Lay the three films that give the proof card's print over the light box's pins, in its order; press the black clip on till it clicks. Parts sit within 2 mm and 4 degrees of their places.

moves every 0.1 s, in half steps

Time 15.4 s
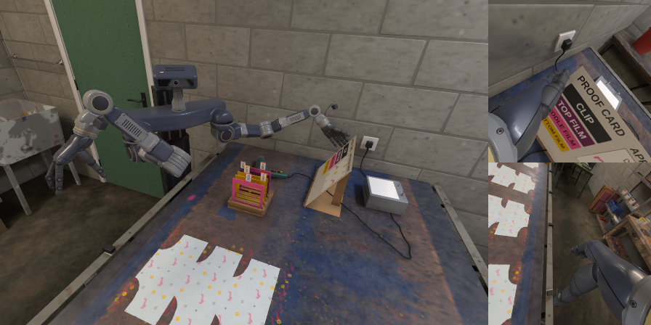C531 R387609392513599492425505434096t515488623i521606624m504606625r487607622l472604602e442615436 L642644546526553420425459448030t555396574i527357597m505346602r483355598l461379588e540645587

L484496466
L482498462500502500500
L482498462e501500499
L483498459499502501500m500501501
L483496459i500501501m499500500
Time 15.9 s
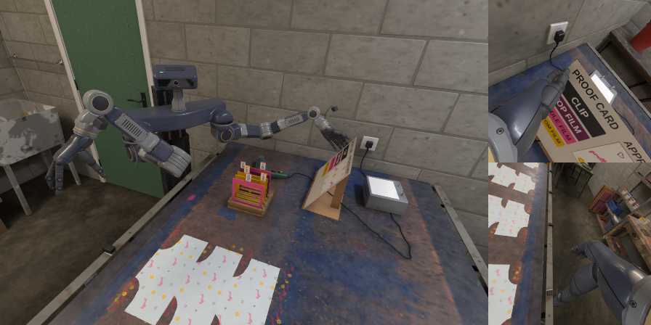C531 R387609392513599492425504434096t515488623i521606624m504606625r487607622l472604602e442615436 L638644535525553419425458449030t555396574i527356596m505347602r483355597l461379588e540646587

L483496459i500501502
L482498462
L486498472500502500500
L492498485i499500500
hold
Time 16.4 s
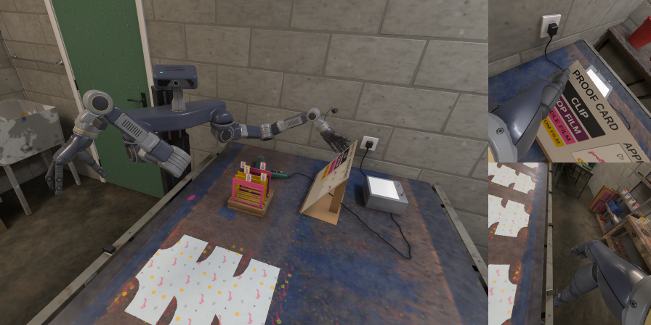C531 R387609392513599492425505434096t515488623i521606624m504606625r487607622l472604602e442615436 L635644528525553419424459449030t555396574i527356596m504346602r483355597l461379588e541647585

hold
L494512514498502504500
L489530526499504508500i500501501
L481544530502506511500i500502502
L476548527503506513500i500501501
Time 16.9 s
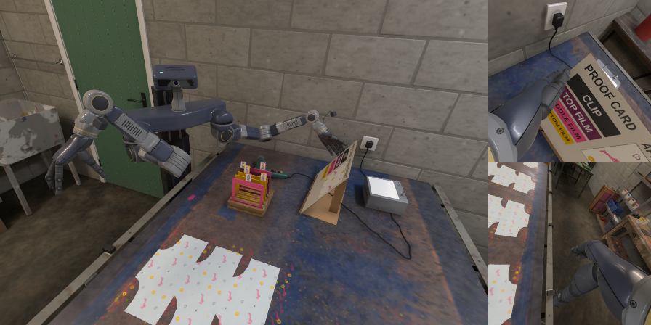C531 R387609392513599492425505434096t515488623i521606624m504606625r487607622l472604602e442615436 L632652533518555419426453452030t555396574i526357597m504346602r483355597l461379588e539650586

L473544518503506513500e488512513
L474536507502504511500
L475520487501502507500
L478504466
L476498452
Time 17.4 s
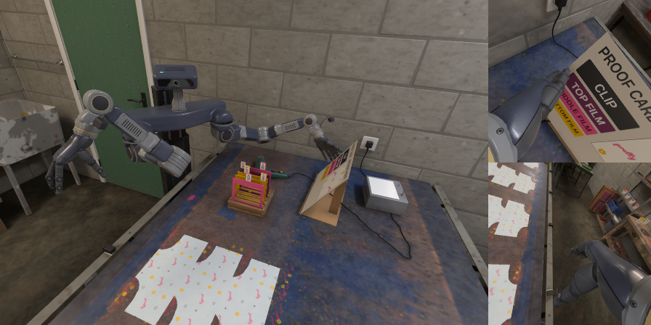C531 R387609392513599492425504434096t515488623i521606624m504606625r487607622l472604602e442615436 L627659531513557419428449453030t555396574i526356596m504346602r483355597l461379588e537654588

L469498442
L465498440e505504490
L465496440499500501500
L467496439
L467498439i501502502
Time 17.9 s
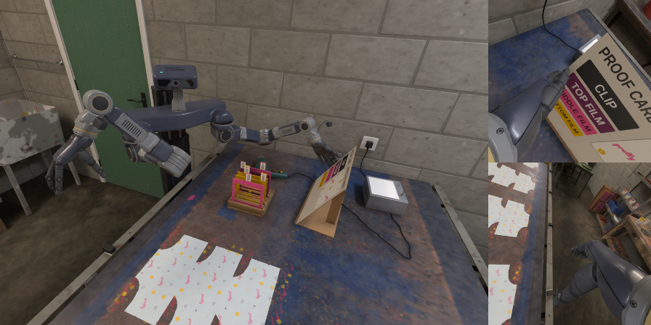C531 R387609392513599492425504434096t515488623i521606624m504606625r487607622l472604602e442615436 L618659512512557419428448453030t555396574i526356596m504346602r483355597l461379588e539656584

L467496441497500500500
L465496440e510500481
L465498440e513496478
L467496441e513496478
L470496449
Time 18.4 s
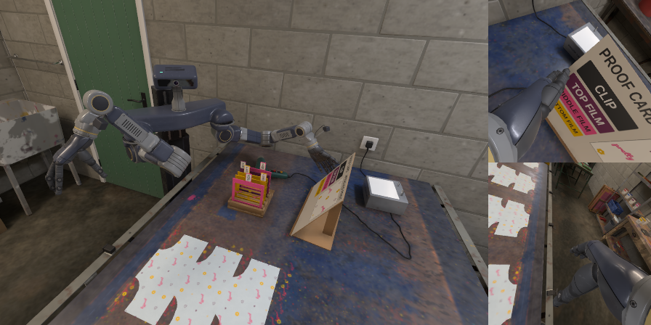C531 R387609392513599492425504434096t515488623i521606624m504606625r487607622l472604602e442615436 L609658496513556418429448453030t555396574i527357597m504346602r483355597l461379588e542656579

L477498459499500501500
L486498478
Li499500500
hold
hold
L487498479
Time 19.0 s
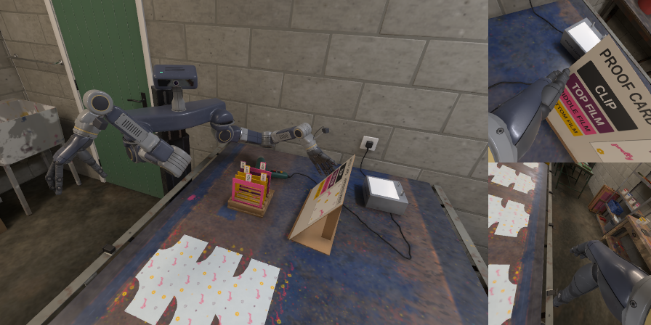C531 R387609392513599492425504434096t515488623i521606624m504606625r487607622l472604602e442615436 L607658492512556418429447454030t555396574i527357597m504346602r483355597l461379587e543656576

L474498459
L468498446
L465498443e513492470
L465498443e513490470
L466498444e513492464
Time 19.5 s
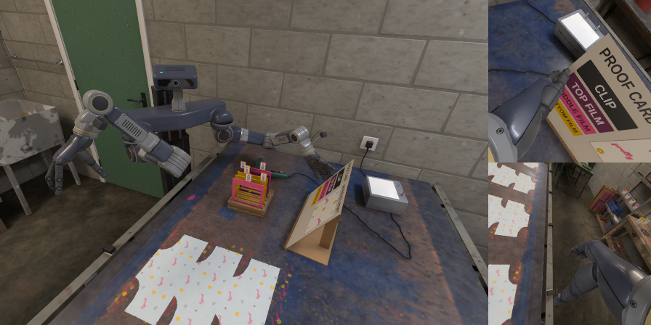C531 R387609392513599492425505434096t515488623i521606624m504606625r487607622l472604602e442615436 L601658479513556418429447453030t555396574i527356596m504346602r483355597l460378587e546655569

L466498444l500500499e512494460
L468498446l500499498e511494458
L472498453m500501501l500499499e508496464
L478498463m501500500l500499499e506494471
L487498479
